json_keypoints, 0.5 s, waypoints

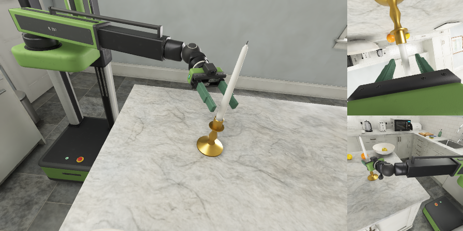R 498 838 1094, 91 36 -21, -38 93 -1, 61. Camera 880 700 1352, -77 0 -64, -6 99 9
{"arm": {"points": [388.7, 794.4, 1119.1, 512.7, 800.7, 1094.3, 482.4, 875.7, 1093.3]}}

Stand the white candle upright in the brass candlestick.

{"arm": {"points": [370.1, 787.3, 1118.8, 496.2, 788.6, 1094.1, 461.7, 873.6, 1092.9]}}
